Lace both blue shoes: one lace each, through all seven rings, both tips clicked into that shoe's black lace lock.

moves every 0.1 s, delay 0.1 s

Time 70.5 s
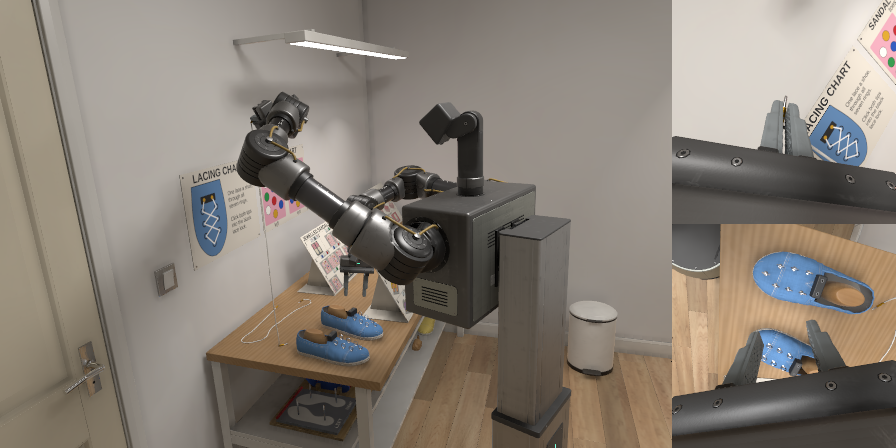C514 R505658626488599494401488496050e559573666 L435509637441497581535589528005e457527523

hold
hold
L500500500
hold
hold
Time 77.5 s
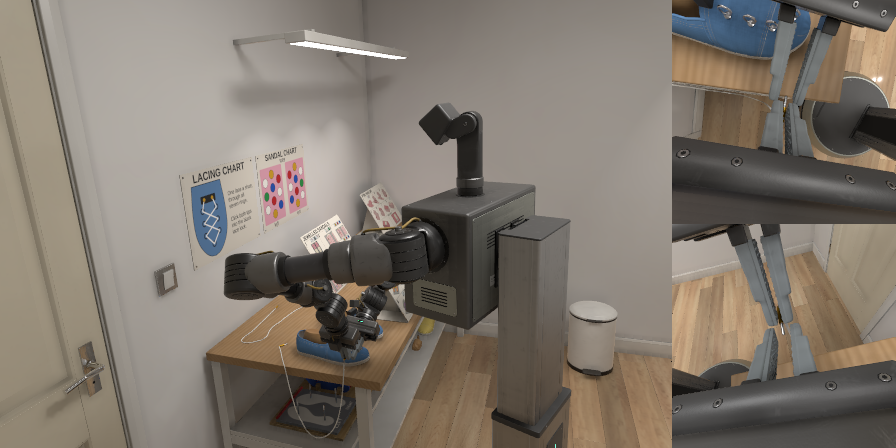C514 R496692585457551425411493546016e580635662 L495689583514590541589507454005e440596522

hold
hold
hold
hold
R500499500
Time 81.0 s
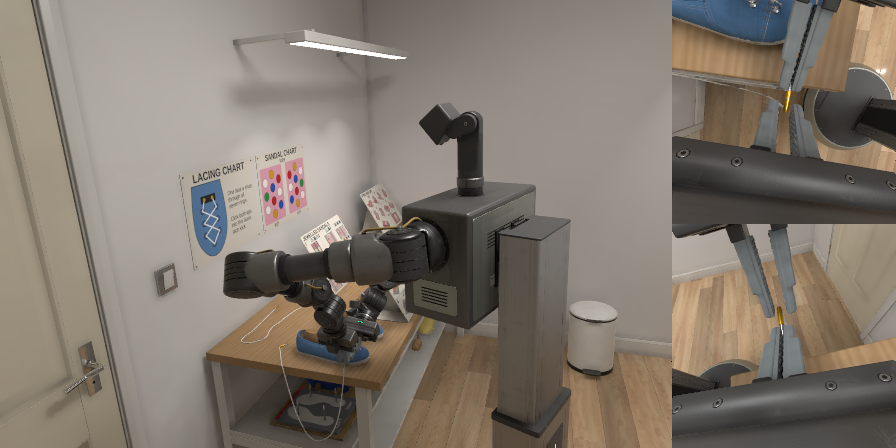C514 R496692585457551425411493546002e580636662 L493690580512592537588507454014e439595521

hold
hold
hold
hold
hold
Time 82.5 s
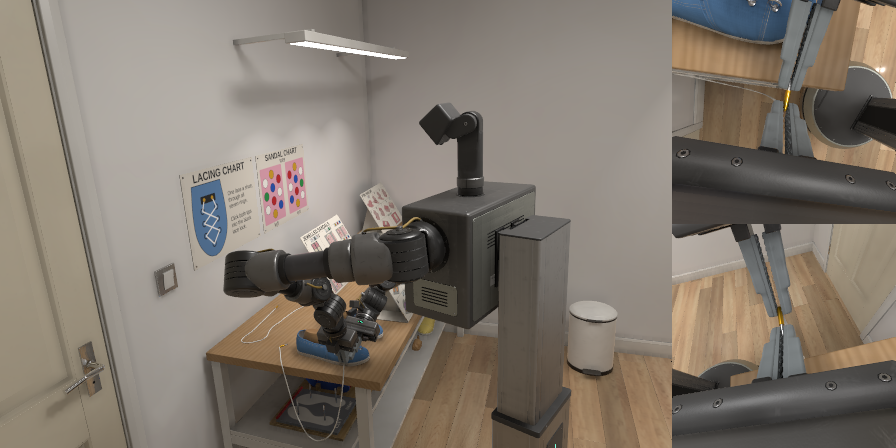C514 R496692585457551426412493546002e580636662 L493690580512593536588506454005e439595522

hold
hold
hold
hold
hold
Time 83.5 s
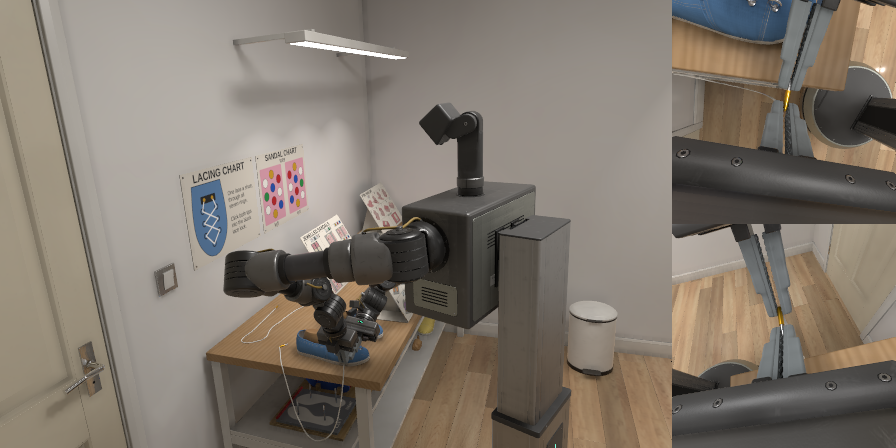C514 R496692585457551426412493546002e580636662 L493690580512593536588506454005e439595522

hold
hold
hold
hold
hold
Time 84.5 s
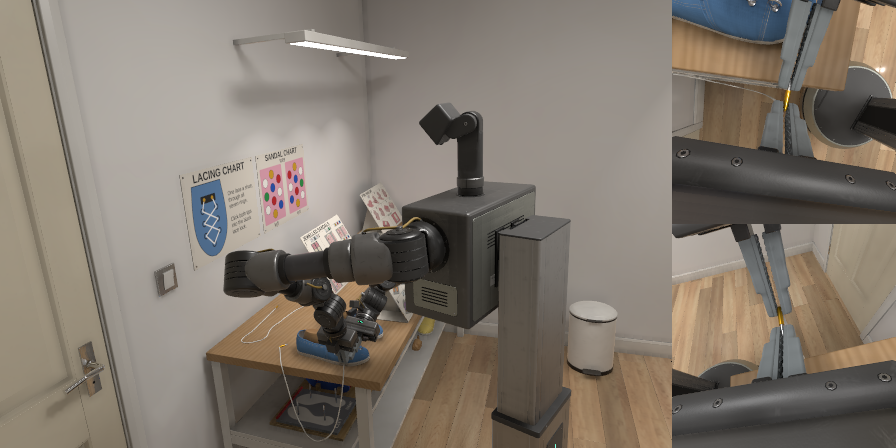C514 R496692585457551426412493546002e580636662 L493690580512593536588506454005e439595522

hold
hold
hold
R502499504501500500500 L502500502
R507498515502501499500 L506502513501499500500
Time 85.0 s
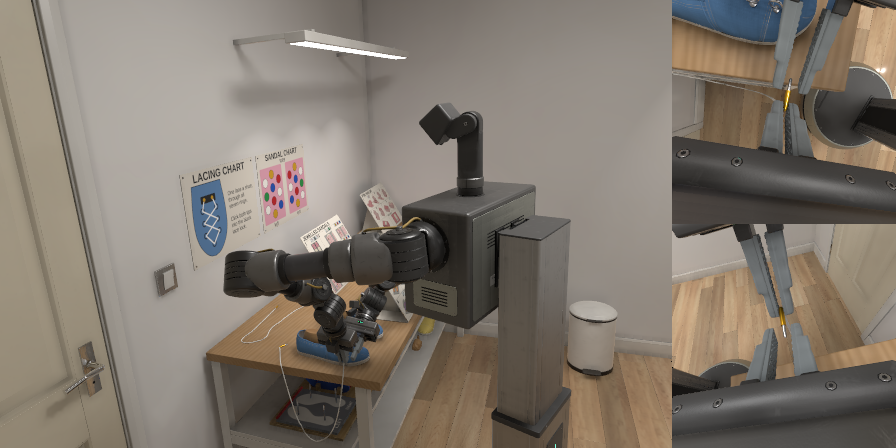C514 R496692585458551425411493545017e580636662 L493690580512592536589507454005e439595522

R513497528506501497500e511483519 L510504526503499499500
R518499541515501492500e504469524 L514506536503499498500
R519502547525501487519e492458522 L514507538503500498500
R519504549532502484500e480453515 L512509535503500499500
R518504547533502483500 L510510528503500499500
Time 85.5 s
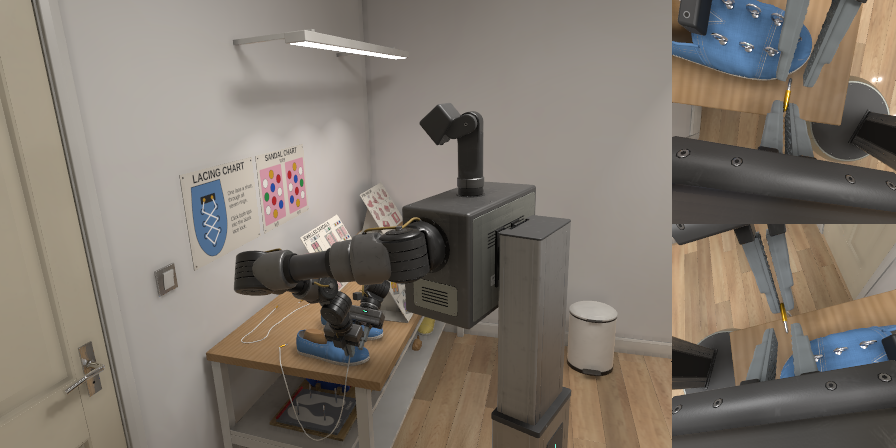C514 R503692601464572440411493546017e582625670 L498693594513591540589506455005e443599532

R515502540529502485500 L508510522503500499500
R511501531522501489500 L506508518502499499500
R507501518513500493500 L504505510
R503501507506500497500
R501501501
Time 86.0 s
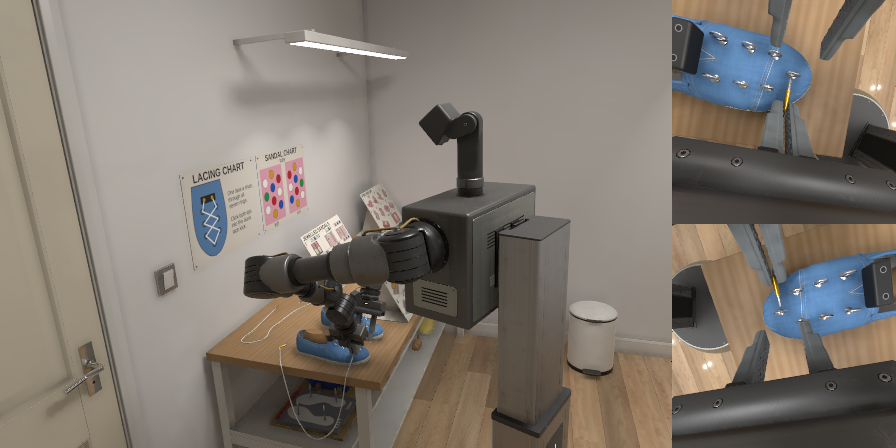C514 R509693617479594472411494545036e571610671 L501697603514589542590506456005e447604539

hold
L500500500
hold
hold
hold
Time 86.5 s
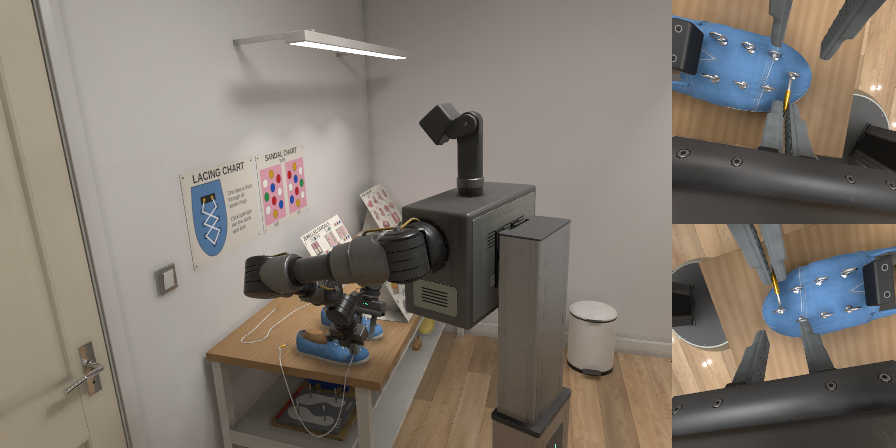C514 R509693617479594473411493545036e571609671 L501697603514589542590506456005e447604539

hold
hold
hold
hold
hold
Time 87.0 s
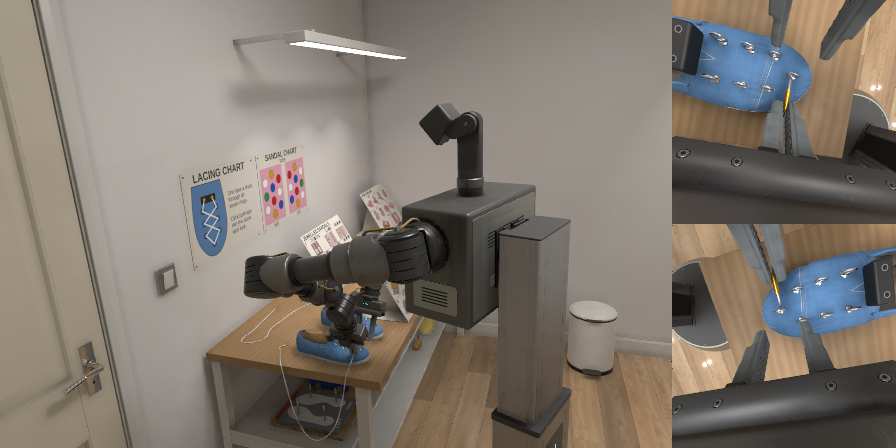C514 R509693616479594473411493545036e571609671 L501697603514589542590507456005e447604539

hold
hold
hold
hold
hold
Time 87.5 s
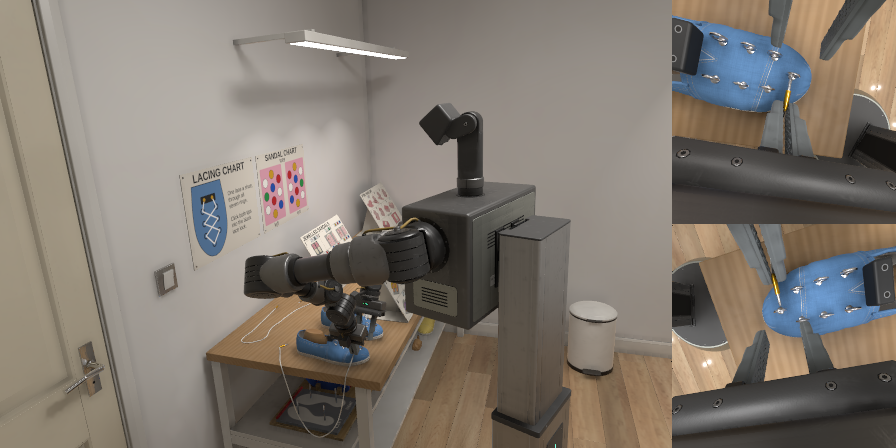C514 R509693616479594473411493545036e571609671 L501697603514589542590507456005e447604539

hold
hold
hold
hold
hold
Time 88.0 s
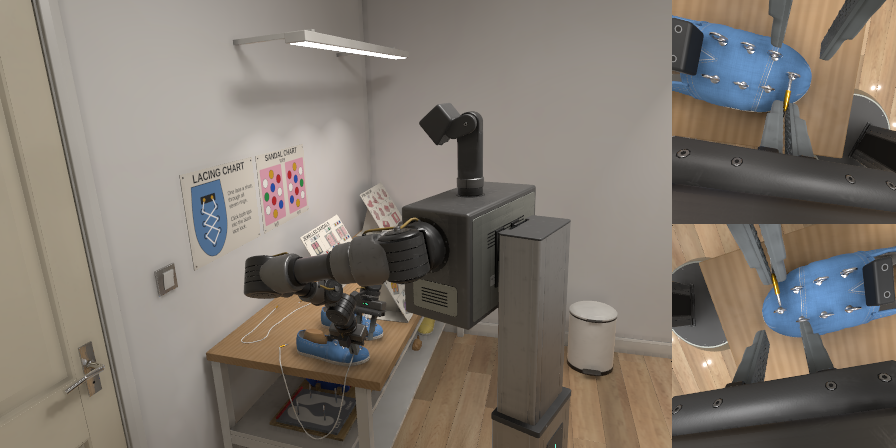C514 R509693617479594473411493545036e571609671 L501697603514589542590507456005e447604539

hold
hold
hold
hold
hold
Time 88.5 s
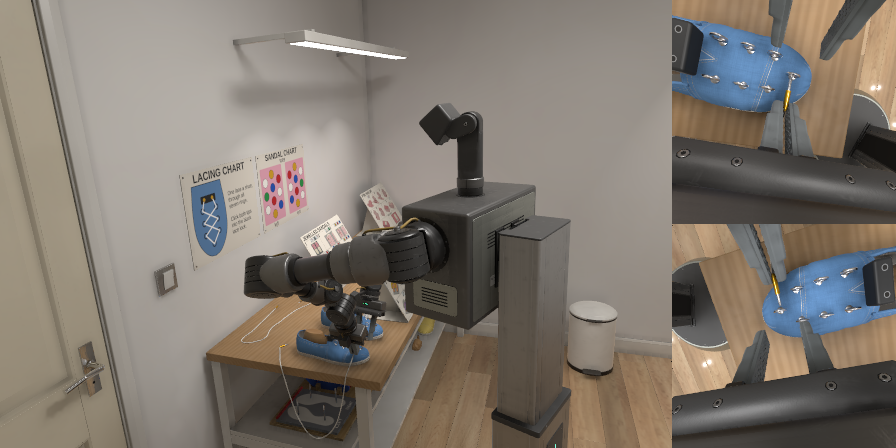C514 R509693617479594473411493545036e571609671 L501697603514589542590507456005e447604539

hold
hold
hold
hold
hold
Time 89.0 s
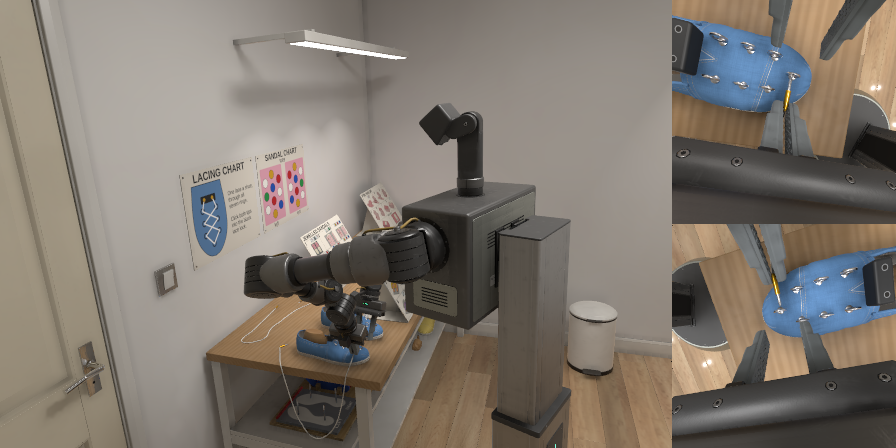C514 R509693617479594473411493545036e571609671 L501697603514589542590507456005e447604539

hold
hold
hold
hold
hold
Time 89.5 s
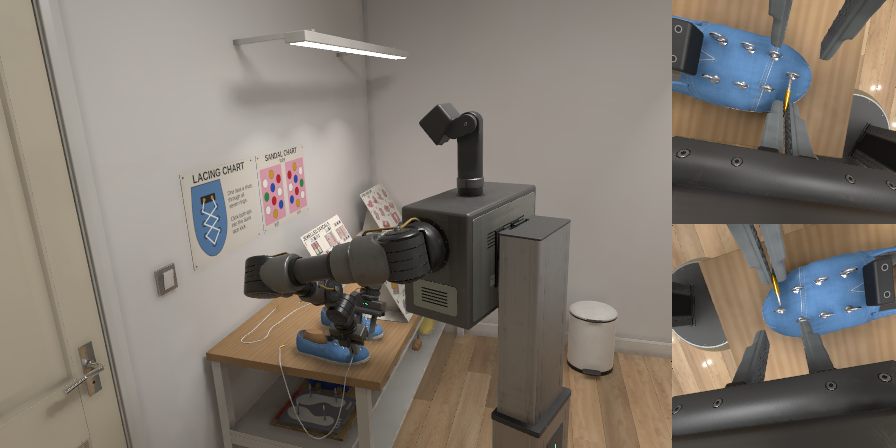C514 R509693617479594473411493545036e571609671 L501697603514589542590507456005e447604539

hold
hold
hold
hold
hold
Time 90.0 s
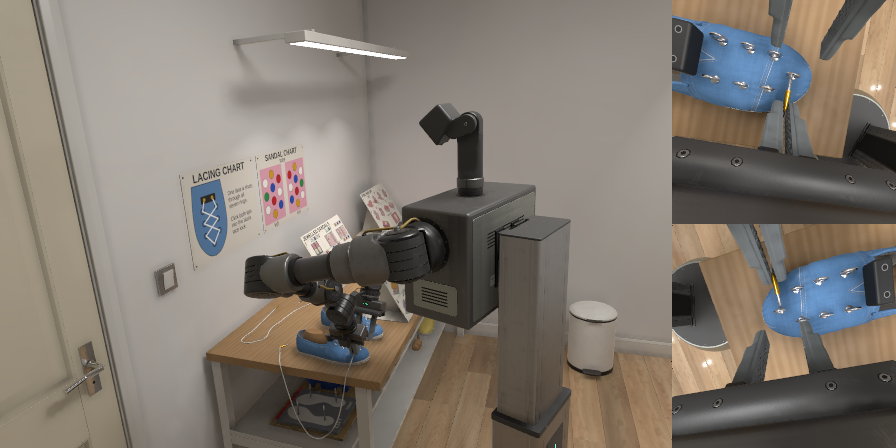C514 R509693617479594473411493545036e571609671 L501697603514589542590507456005e447604539

hold
hold
hold
hold
hold
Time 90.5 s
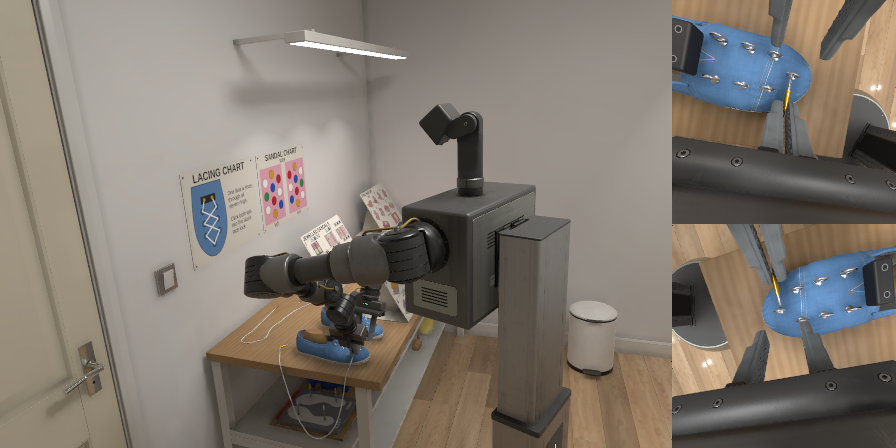C514 R509693617479594473411493545036e571609671 L501697603514589542590507456005e447604539

hold
hold
hold
hold
hold
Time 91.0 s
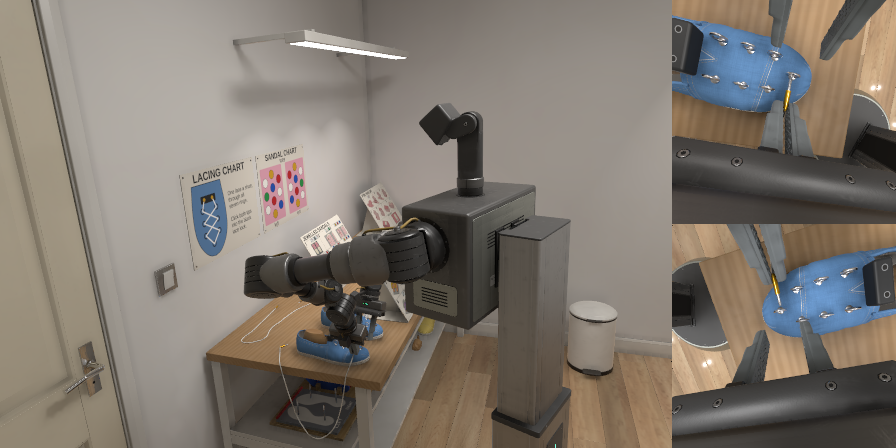C514 R509693617479594473411493545036e571609671 L501697603514589542590507456005e447604539

hold
hold
hold
hold
hold
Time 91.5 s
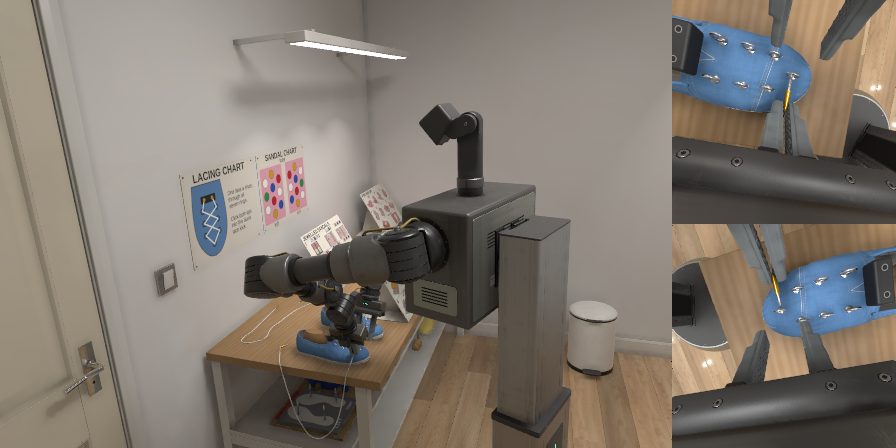C514 R509693617479594473411493545036e571609671 L501697603514589542590507456005e447604539

hold
hold
R500500500500500500473 L501502500501500500500
L502504501
R500501499 L502504503501501499500
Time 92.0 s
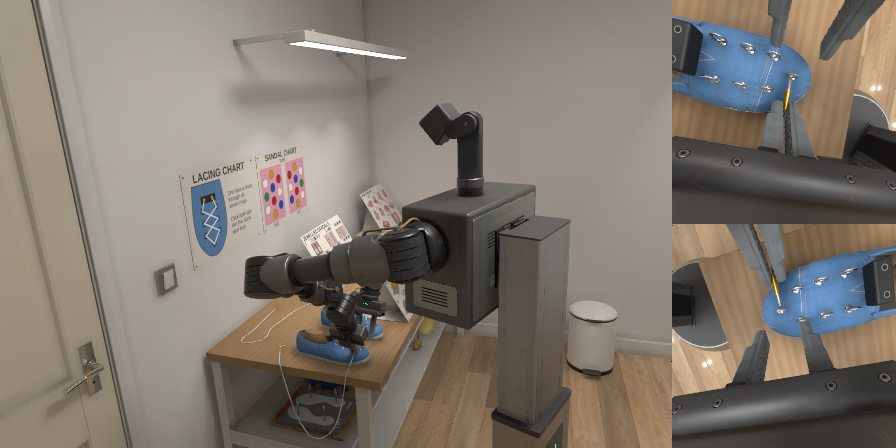C514 R509693617479594473411493545034e571609671 L502697603514589543590507456005e447604539

L503502505
R500503498 L503501506
R499504497 L504501507501500500500
R498506496 L504500507
R498506496 L503500506
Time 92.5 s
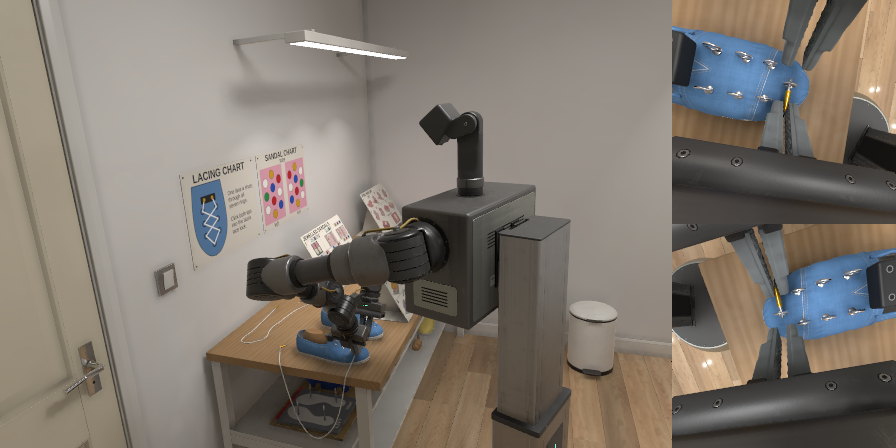C514 R509694616479594473411493545008e570610670 L503698605515589544589506455005e448606540

R498508496 L502500504
R498509496 L501500503500501500500
R498508497
R499506498
R499503499 L501500500
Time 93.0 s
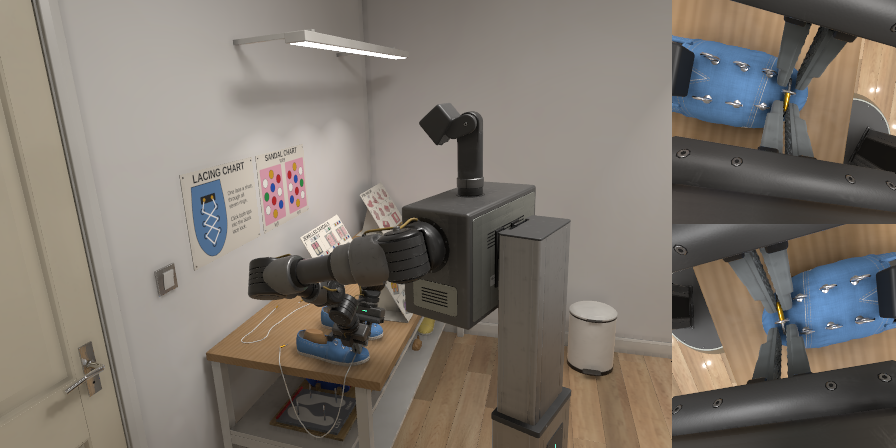C514 R508698614479594473411493545008e569613668 L504698607516588544589507455005e449606541

R500501500500500500492
R500500500
hold
R500500500
hold
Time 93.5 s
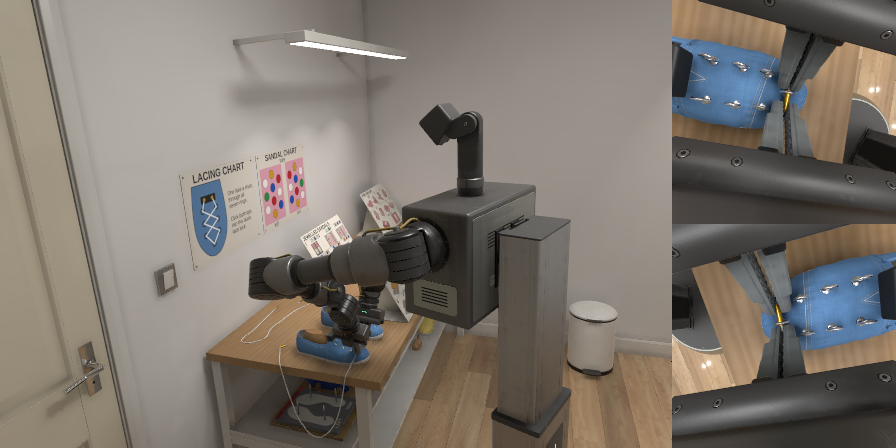C514 R508699614479594473411493545002e569614668 L504698607516588544589507455005e449606542

hold
hold
hold
hold
hold
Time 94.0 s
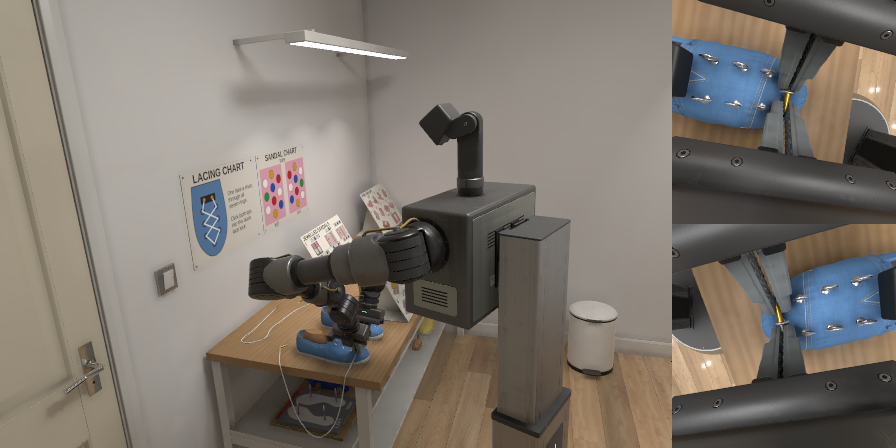C514 R508699614479594473411493545002e569614668 L504698607516588544589507455005e449606542

hold
hold
hold
hold
hold
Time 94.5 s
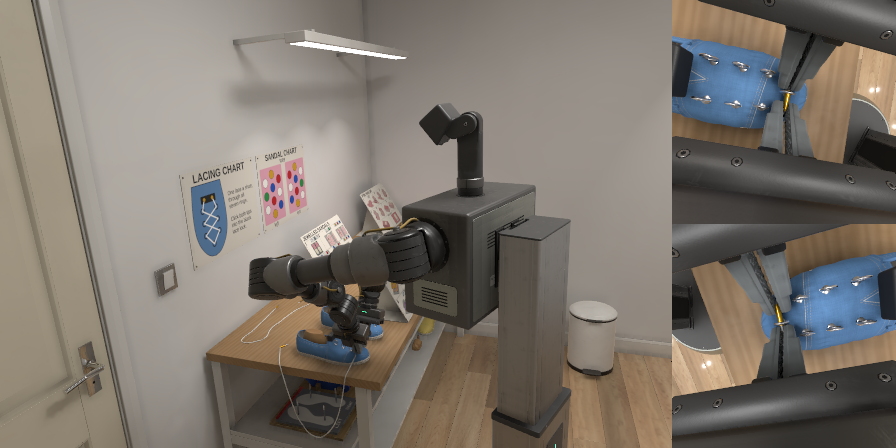C514 R508699614479594473411493545002e569614668 L504698607516588544589507455005e449606542

hold
hold
L500500500500500500510
L500500500500500500505
hold
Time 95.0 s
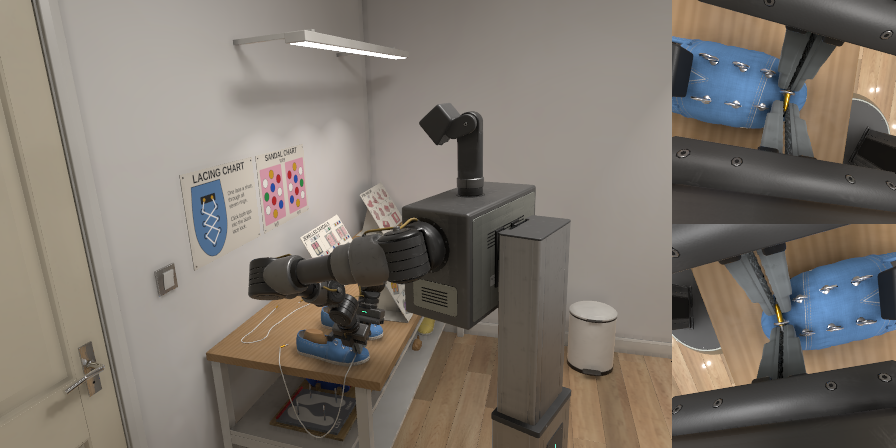C514 R508699614479594473411493545002e569614668 L504698607516588544589507455006e449606542

hold
L500499499
L499497498
L499493497
L498489495
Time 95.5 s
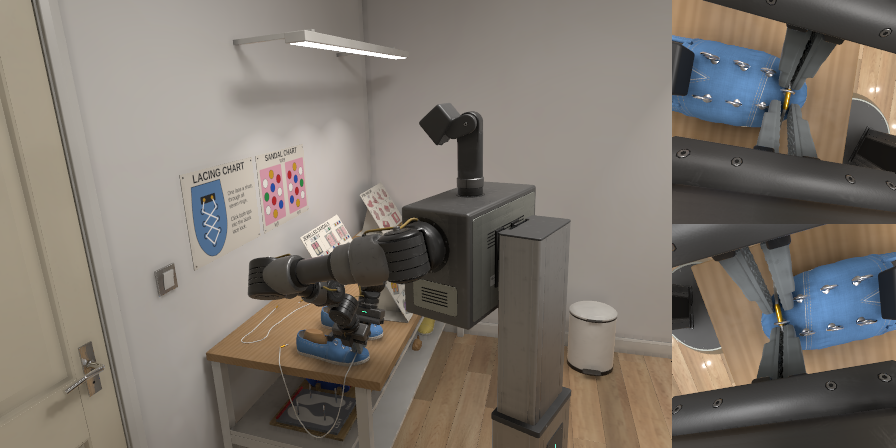C514 R508699614479594473411493545002e569614668 L504698607516588544589507455009e449606541

L498487494
L499491495
hold
hold
L500500500
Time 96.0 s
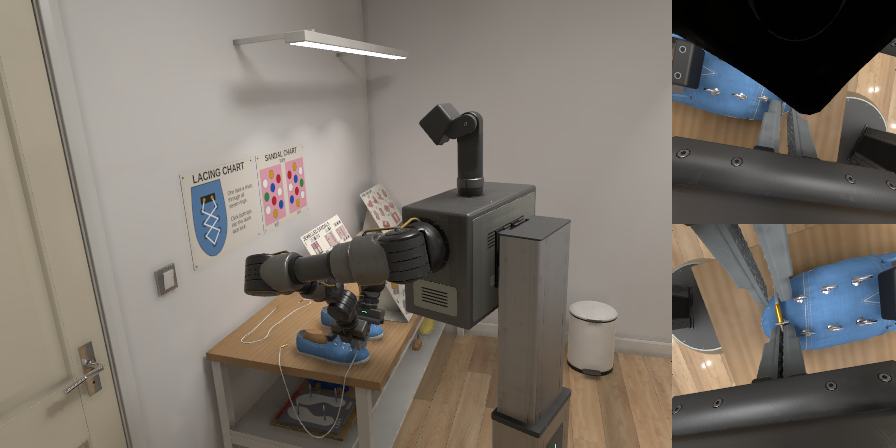C514 R508699614479594473411493545002e569613668 L503694605516588544589507455009e447603540

hold
hold
hold
hold
hold
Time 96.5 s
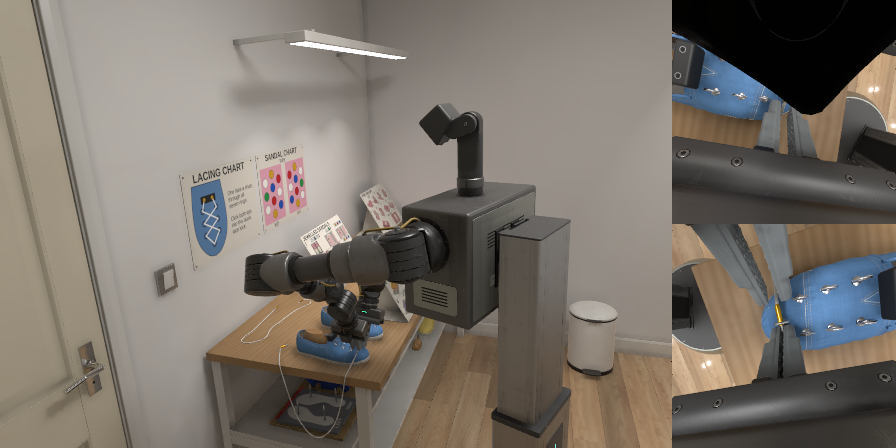C514 R508699614479594473411493545002e569613668 L503694605516588544589507455009e447603540

hold
hold
hold
hold
hold
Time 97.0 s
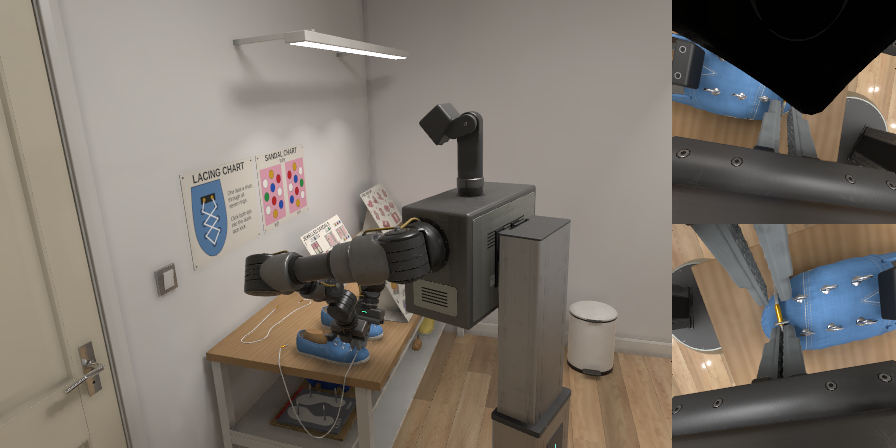C514 R508699614479594473411493545002e569613668 L503694605516588544589507455009e447603540

hold
hold
hold
hold
hold
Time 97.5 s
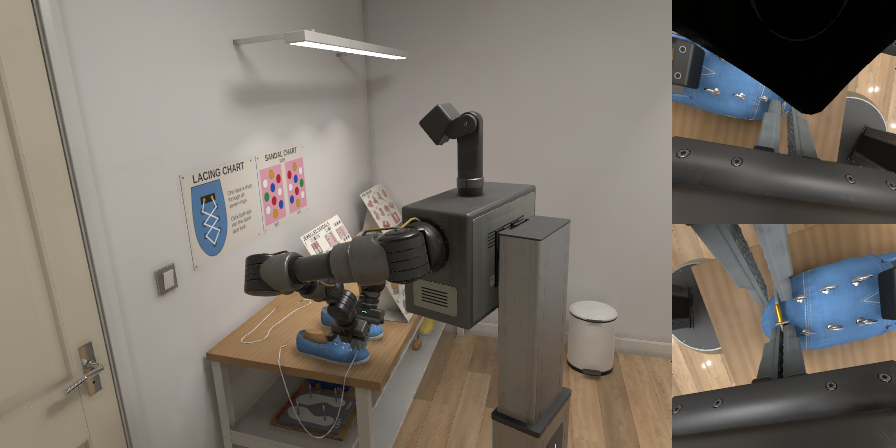C514 R508699614479594473411493545002e569613668 L503694605516588544589507455009e447603540

hold
hold
hold
hold
hold
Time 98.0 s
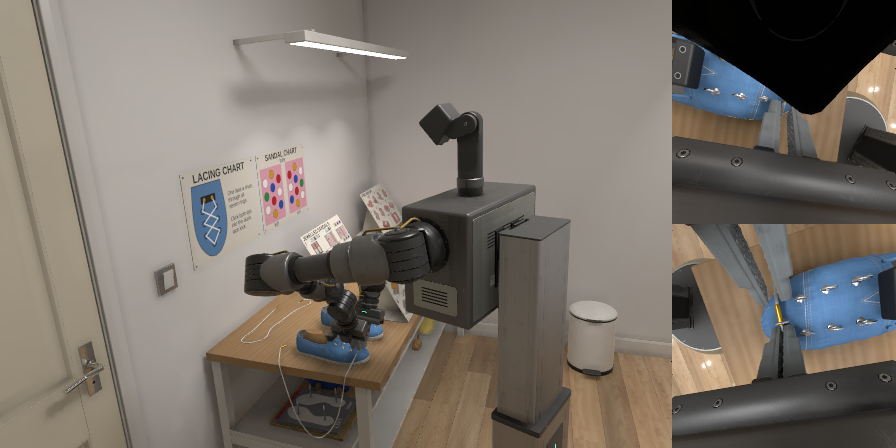C514 R508699614479594473411493545002e569613668 L503694605516588544589507455009e447603540

hold
hold
hold
R500499499
R499499499
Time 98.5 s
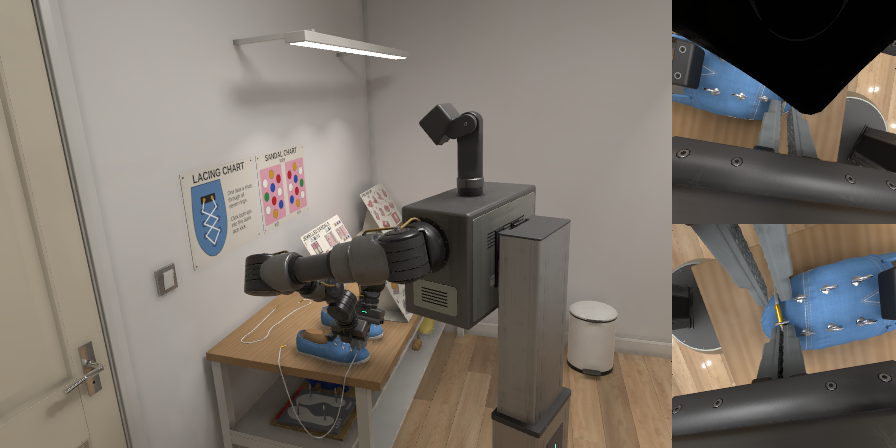C514 R508699614479594473411493545002e569613668 L503694605516588544589507455009e447603540

hold
R500500501499500500500
R502501504499501501500
R504502508498502501500 L500499500500500500503
R505502510498502501500 L501496502
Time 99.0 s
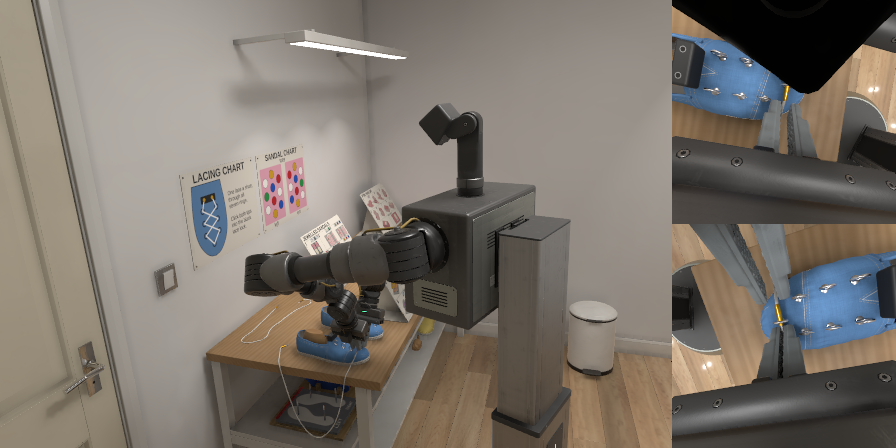C514 R508699614478593472411493546002e569614668 L503694605516588544589507455009e447603540

R506501510 L503492505e502489509
R506500508 L505492509499500500500e505490514
R505498506499500500500 L505494511499501501500
R504497505 L505496512
R504497504 L505496512499501501500
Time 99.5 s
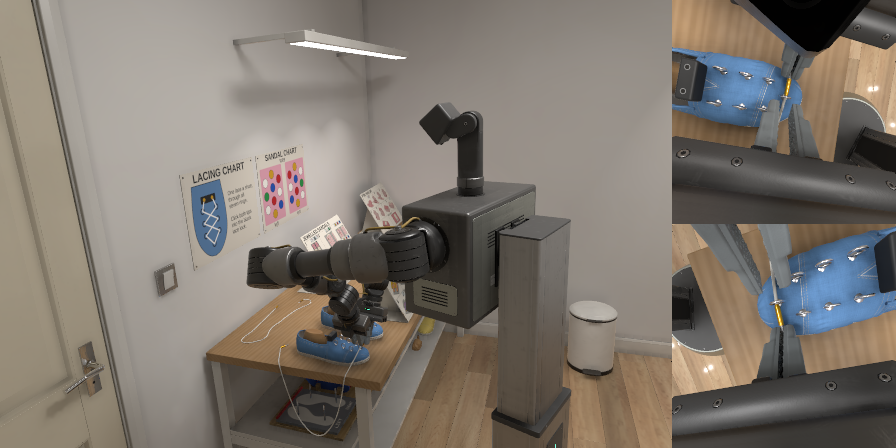C514 R510699618477593470412494547002e574614671 L505691608516589543589506454012e449600544

R504498505 L506496512
R505499507 L506496512499501500500
R503496507 L506498512
R501492505 L505501512499501500500
R499488503 L505506509
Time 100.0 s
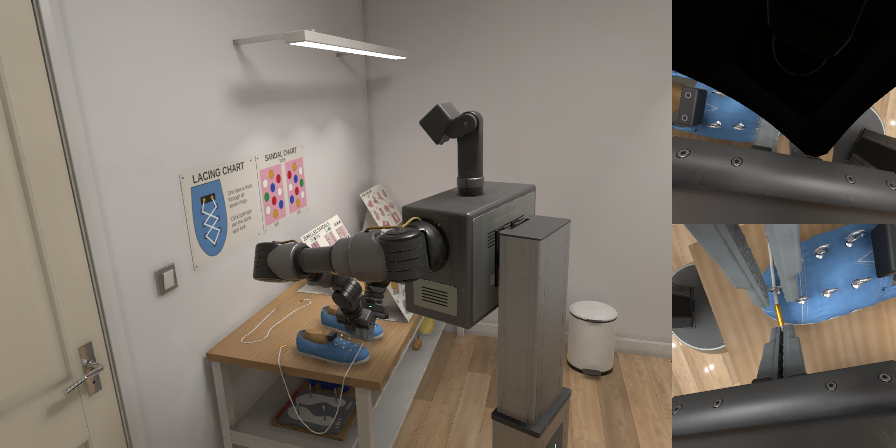C514 R512697621477593470412494547002e577613673 L508690614516590542588506453012e452598550

R499488502 L503511506
R500492501 L501509502
L500504501500500501487
hold
hold
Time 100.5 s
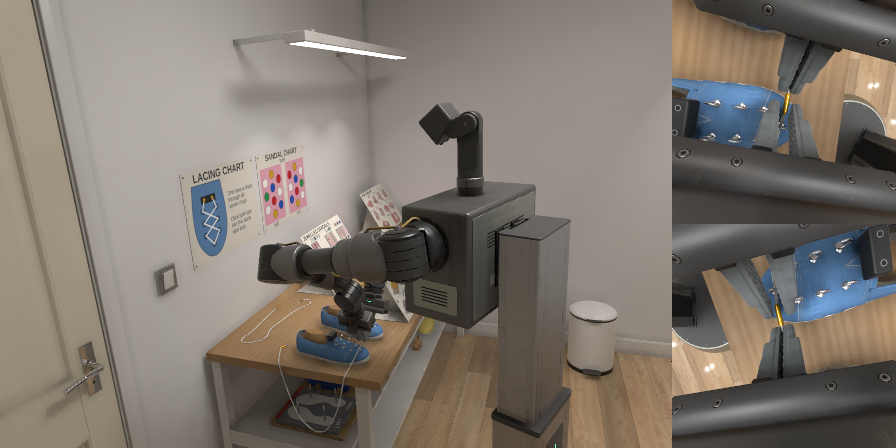C514 R512694622477593470412494547002e577610674 L509693616516590541588506452006e454601553

hold
hold
hold
R500500500500500500515
hold
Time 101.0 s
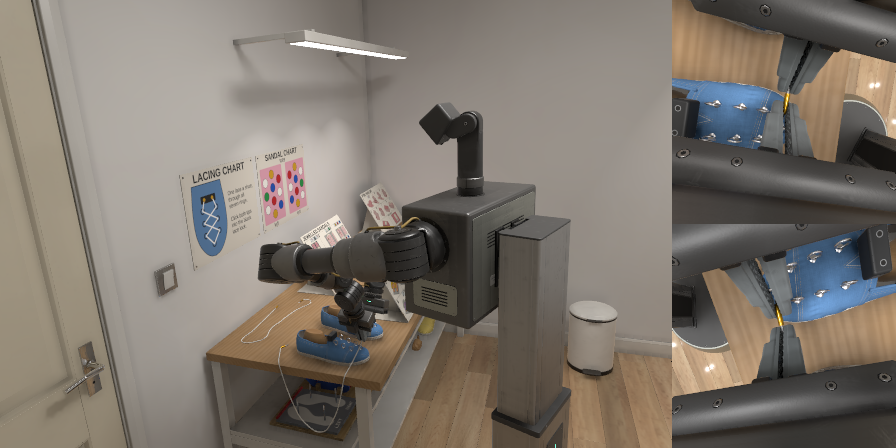C514 R512694622477593470412494547002e577610674 L509693616515590541588507452005e455601553

hold
hold
hold
R500500499
R502499502 L499493498
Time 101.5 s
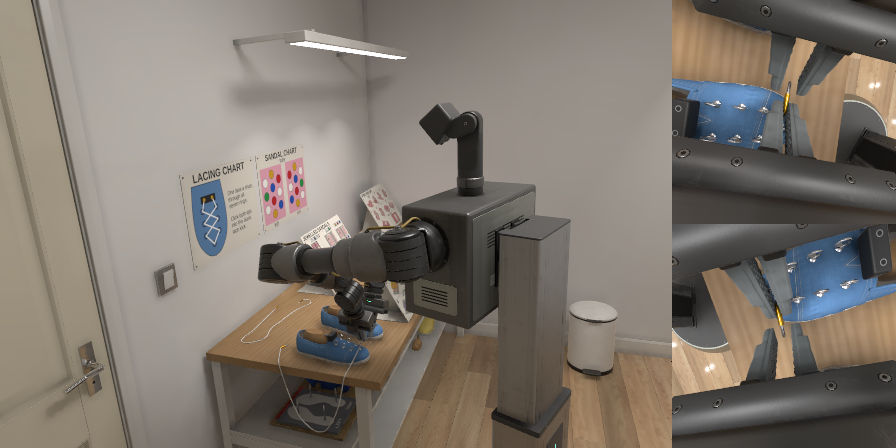C514 R512694622477593470412494547017e577610674 L509693616515590541588507452005e455601553

R504497508500500501500 L496479497
R505495513499500502500 L492464495
R505495515498501504500e518495511 L491454493e489460492
R503498516497501506519 L491447489498499500500e490451493
R501502518495501509500 L492441483496498502500
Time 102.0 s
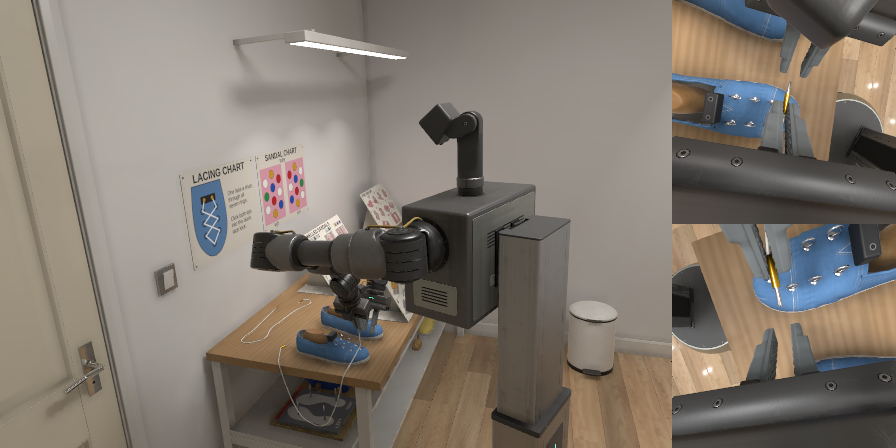C514 R514692627474591469413492548017e582609677 L506678614515590541588507452005e451591551

R499504518494502510500 L494437476492496504500
R499504516494502510500 L498436470489495506500
R498503512496502509500 L500435466487494507500e518424502
R499504509497501507500 L500436464487493507500e522424497
R499502506498501505500 L499435463486493507500e524426490
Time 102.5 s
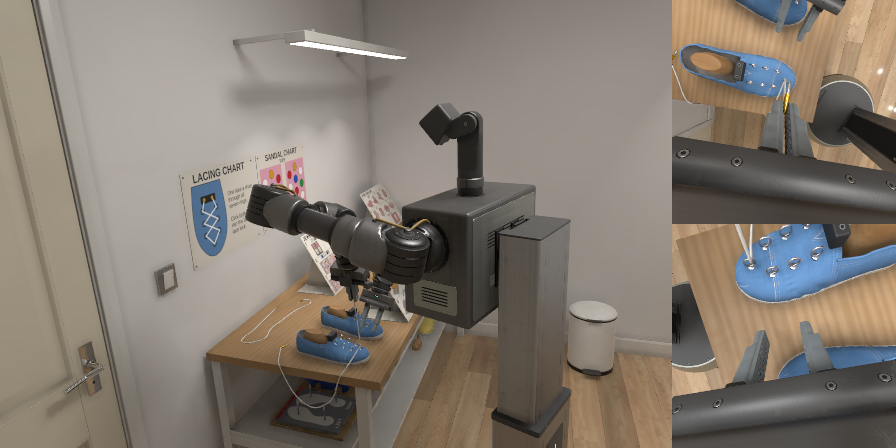C514 R513694634461584463416484551036e595613680 L503651603507595531590508457005e453560549

R499501503 L499435462486493507500e526431484
L499434462486493507500e527435478
L500434462486493506500e528440473
L500441457485493501500
L500453448483491493500
